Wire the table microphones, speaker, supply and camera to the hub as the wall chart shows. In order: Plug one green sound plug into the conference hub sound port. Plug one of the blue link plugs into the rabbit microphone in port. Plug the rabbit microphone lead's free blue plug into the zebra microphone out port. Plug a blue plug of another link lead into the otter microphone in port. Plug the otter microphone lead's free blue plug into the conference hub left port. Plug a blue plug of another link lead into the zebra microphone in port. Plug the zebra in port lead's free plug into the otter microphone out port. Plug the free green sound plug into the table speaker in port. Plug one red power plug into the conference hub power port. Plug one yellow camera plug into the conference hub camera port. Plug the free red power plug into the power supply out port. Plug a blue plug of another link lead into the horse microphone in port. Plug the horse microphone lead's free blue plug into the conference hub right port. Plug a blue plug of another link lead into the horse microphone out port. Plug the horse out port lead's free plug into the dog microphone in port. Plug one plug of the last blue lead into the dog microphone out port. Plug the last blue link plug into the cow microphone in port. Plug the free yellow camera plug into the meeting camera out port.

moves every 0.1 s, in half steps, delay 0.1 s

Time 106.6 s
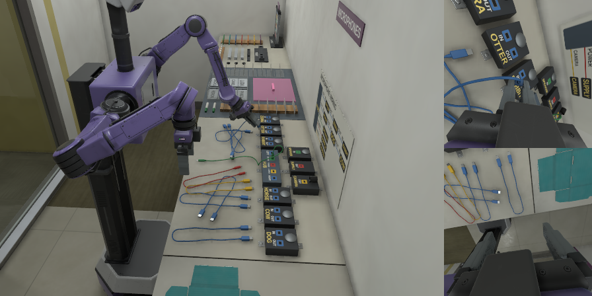C533 R470660476500600500494500400094e397638454 L542714635568573496553447433015e469599649

L515498484559566501500
L521500483559566501500
L526508481557564501500
L545520482549558501500
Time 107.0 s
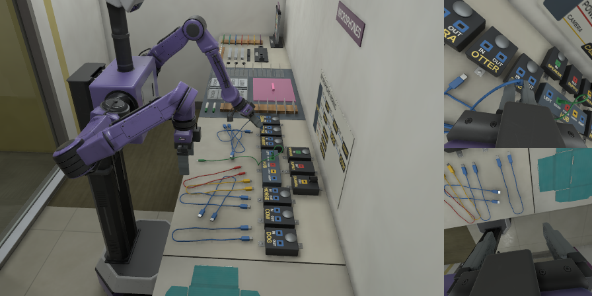C533 R470660476500600500494500400094e397638454 L545714632566575496521476405015e469600638

L559532483540548500500
L558534488528532501500
L546530492516518501500
L527522496507508500500
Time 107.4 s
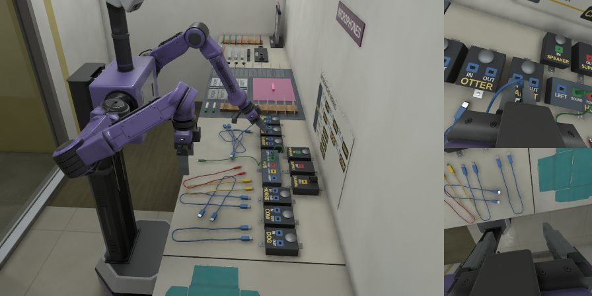C533 R470660476500600500494500400094e397638454 L554719629564577496496498400015e473607633

L512518500
L502516501
L502516501
L500516500
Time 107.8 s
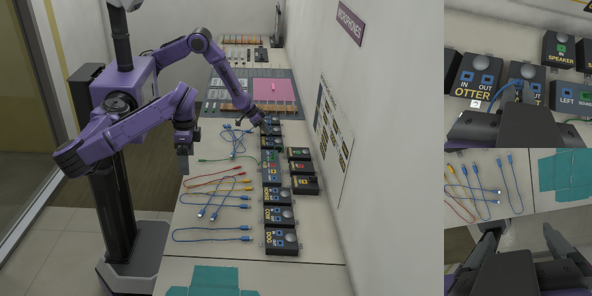C533 R470660476500600500494500400094e397638454 L556722629564577496493500400015e475610633

L500514500
hold
hold
hold
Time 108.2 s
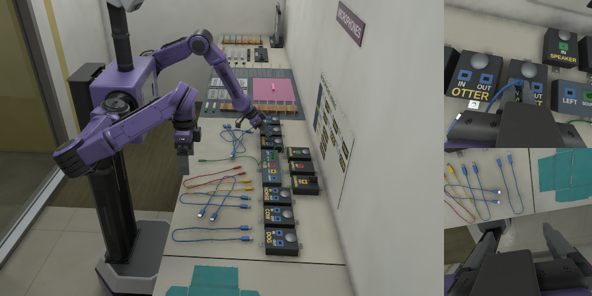C533 R470660476500600500494500400094e397638454 L556724629564576496493500400015e475611633

hold
L499516502
L499528502501500503500
L499536502
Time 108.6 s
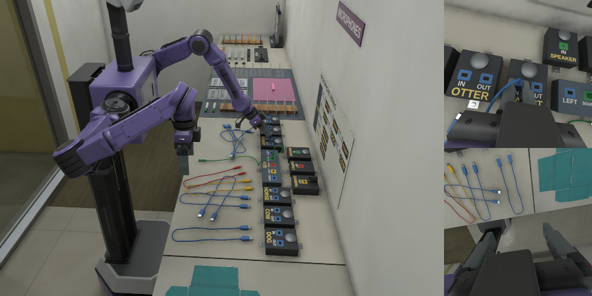C533 R470660476500600500494500400094e397638454 L556725629565576496494500400015e476612633

L496536502
L496538502
L496540502500500507500
hold
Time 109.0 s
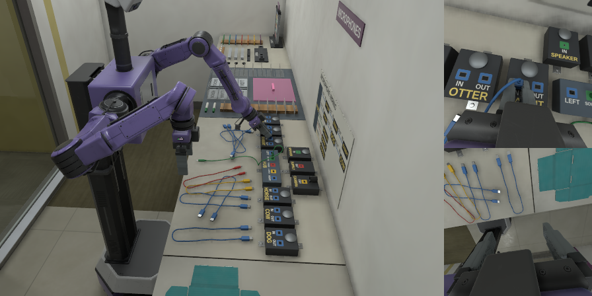C533 R469659476501600500494500400094e397638454 L556726629566575496493500400015e477614632

L496536502
L496528502
L499518502
L501510503
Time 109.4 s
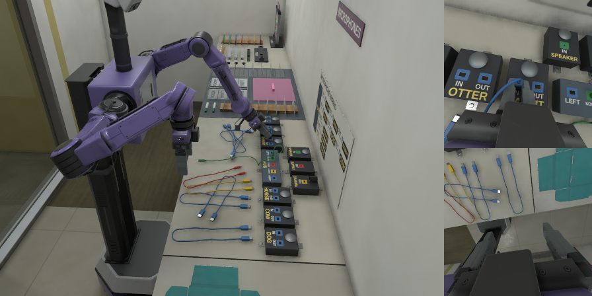C533 R469659476501600500494500400094e397638454 L556726629566575496493500400015e476614633

L501502503
hold
hold
hold
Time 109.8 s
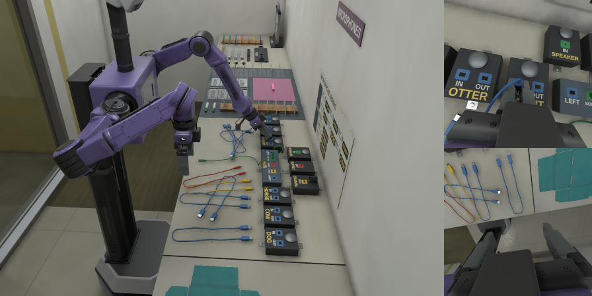C533 R470660476500600500494500400094e397639454 L556726629564577495493500400015e476613633

L499508502
L499516502
L496526502
L494534501
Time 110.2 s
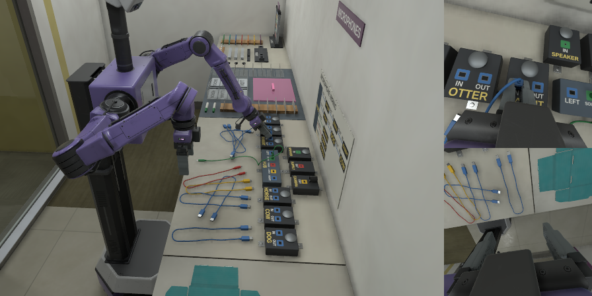C533 R470659476500600500494500400094e397638454 L556726629565576495493500400015e476613633

L493538503
L493540503
hold
L493538503
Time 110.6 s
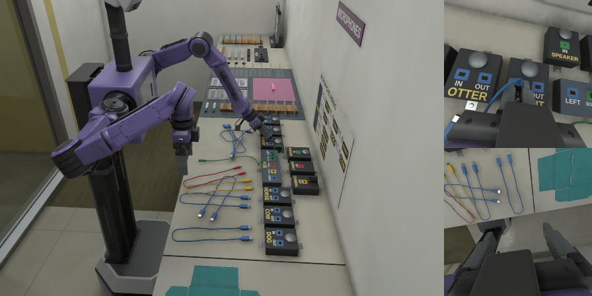C533 R469659475501600500494500400094e397638454 L556726629566575496493500400015e477614633

L496528502
L498516503
L499508502
L501498503
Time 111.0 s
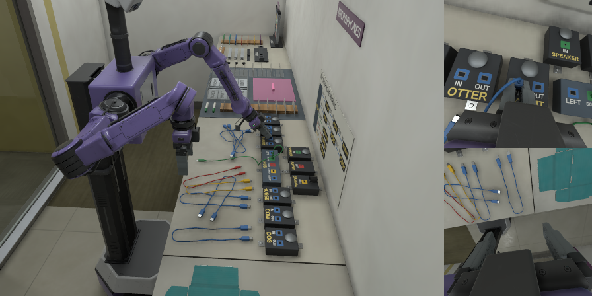C533 R470660476500600500494500400094e397639454 L556726629565576496493500400015e476614633

hold
L499496502
hold
hold
L499504502
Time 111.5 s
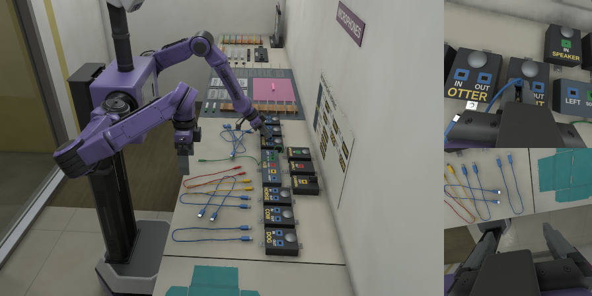C533 R470660476500600500494500400094e397639454 L557726629563577495493500400015e476613634

L496512502
L494522501
L493532503
L492536502
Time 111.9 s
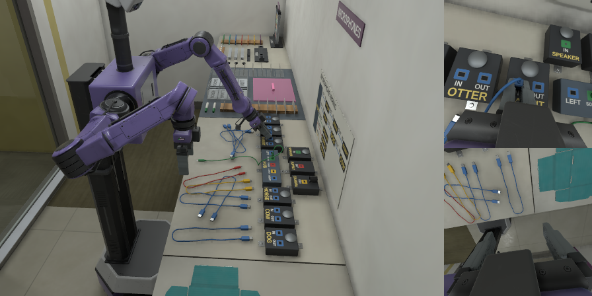C533 R470659476500600500494500400094e397638454 L556727629565576496493500400015e477614633

L492540502
hold
L493536503
L493526503
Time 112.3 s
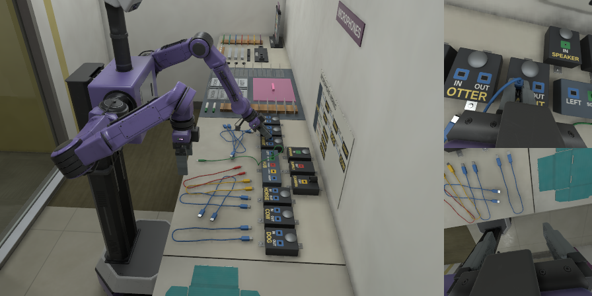C533 R469659476501600500494500400094e397638454 L556727629567575496494500400015e477615633

L496514502
L499504502
L499496502
L499494502
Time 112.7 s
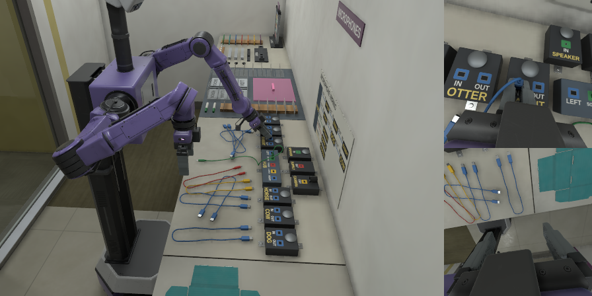C533 R470660476500600500494500400094e397639454 L557727629564577496493500400015e476614633

hold
hold
hold
L499494502500500500513
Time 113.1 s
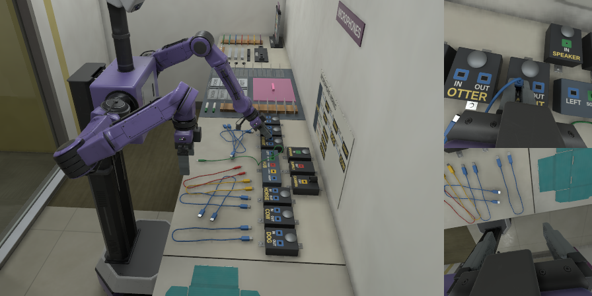C533 R471660476500600500494500400094e397639454 L557727629563578495493500400015e476613633

hold
hold
hold
L494494501
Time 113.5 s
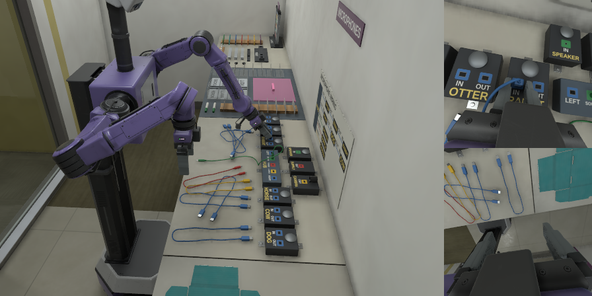C533 R470659476500600500494500400094e397638454 L556726629563578495493500400028e476613634

L484484502
L465462503
L439440505498496499500
L423432512491488499500
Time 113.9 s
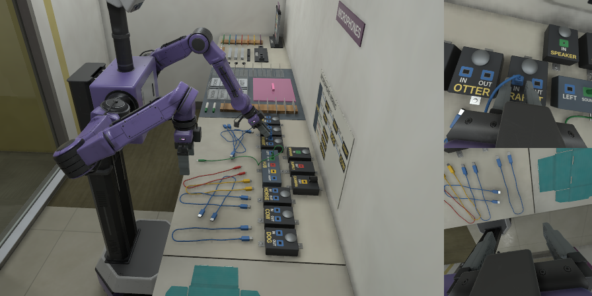C533 R470660476500600500494500400094e397638454 L552721630563578496493500400028e473607634

L420438517479476498500
L435458522465460499500e464444536
L457478525452446500500
L476492530444438502522
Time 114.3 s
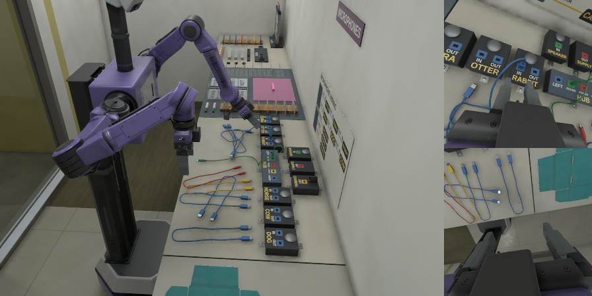C533 R470660476500600500494500400094e397638454 L540712633565576495512483402028e466596638

L487500530440434501500
L489500531438432500500
L489500531438430500500
L489500531435432501500
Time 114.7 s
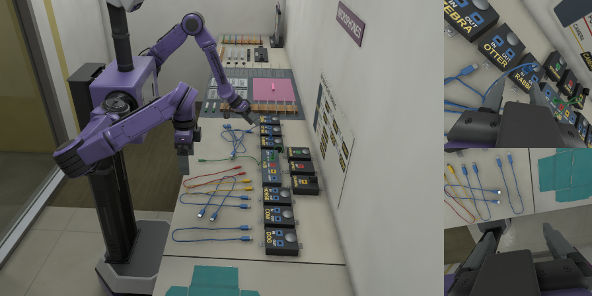C533 R470660476500600500494500400094e397638454 L538712638567574494547452426050e467596653

L490500529435432501500
L491502532435434501500
L490502529435434501500
L489502531435434501500
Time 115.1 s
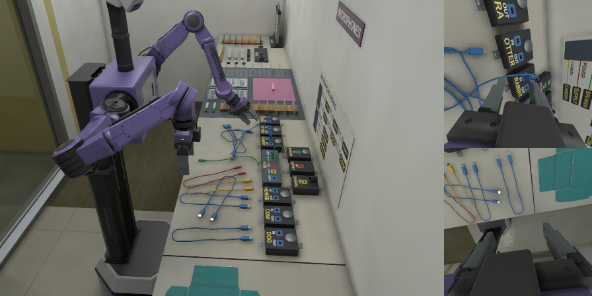C533 R470660476500600500494500400094e397638454 L537712643569572493568433471050e465600672

L490500529435434501500
L489498531434436502500
L490500529434436502500
L491500532432436501500
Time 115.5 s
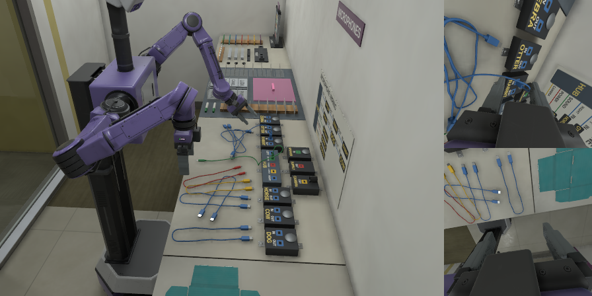C533 R470660476500600500494500400094e397638454 L535712648571570492570432524050e460608689

L492500531432436501500
L489500531432438501500
L490500529432438501500
L489502531431438503500
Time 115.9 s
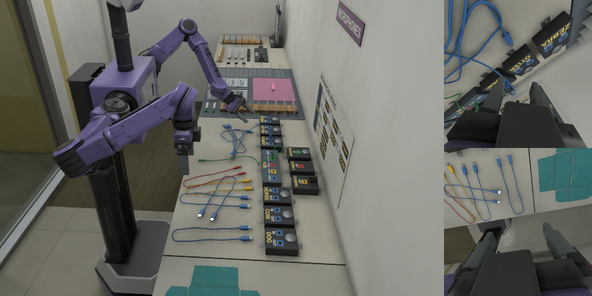C533 R470660476500600500494500400094e397638454 L533712653573568492553452570050e452619704

L492504531431438503500
L490520529434442502500
L492542526440448501500
L493558522451460501500
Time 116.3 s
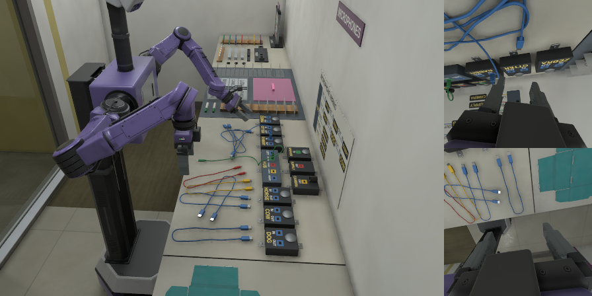C533 R470659476500600500494500400094e397638454 L532715657575566491524485596050e443632713

L495560516468472501500
L497544508481484500500
L498526503
hold
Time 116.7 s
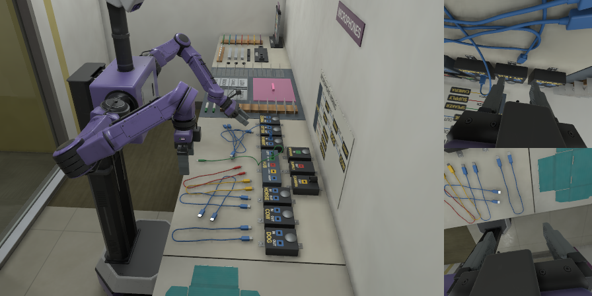C533 R470660476500600500494500400094e397638454 L531723659576565491512500599050e443638714

hold
hold
hold
L503504499502506501484
L504508501502512501500
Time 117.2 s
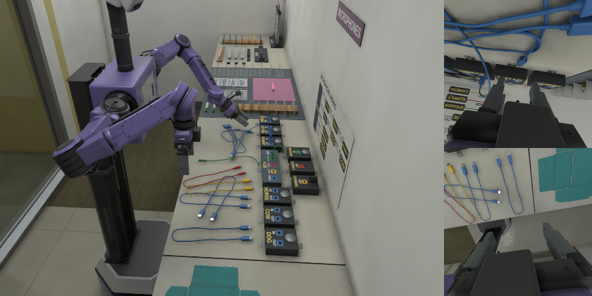C533 R470660476500600500494500400094e397638454 L531724659576565491512500599050e444638714

L509518501500522500500
L511524502500528500500
L509526501498528499500
L506522502498522499500
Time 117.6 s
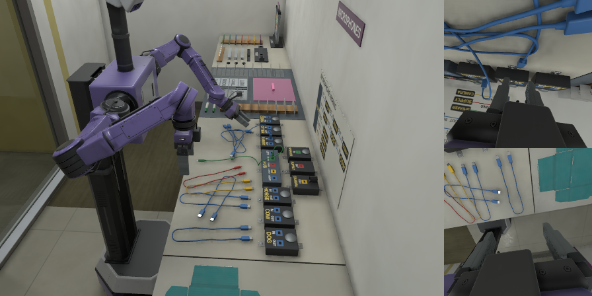C533 R470660476500600500494500400094e397638454 L533727660574565482524500597034e443639714

L504534501498514499500
L500546500
L498548499
L500536500
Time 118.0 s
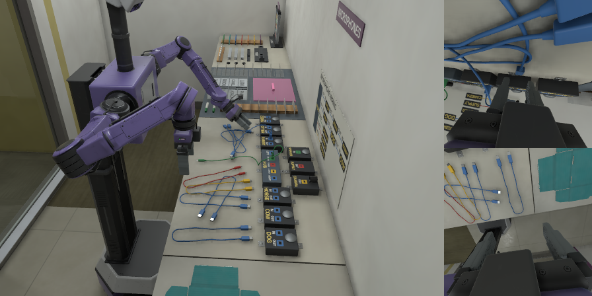C533 R470660476500600500494500400094e397638454 L533733660573564476531500595034e445643714

L500520500
hold
hold
hold
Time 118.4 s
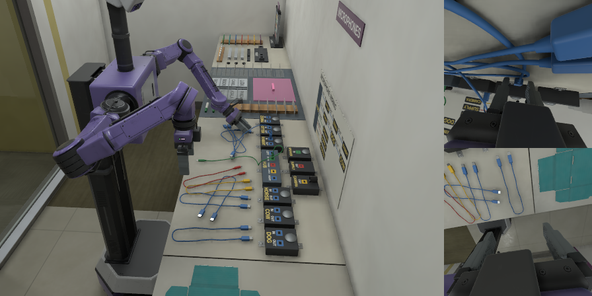C533 R470660476500600500494500400094e397638454 L533736660573564476532500595034e446645713

L500500500500500500466
hold
hold
hold
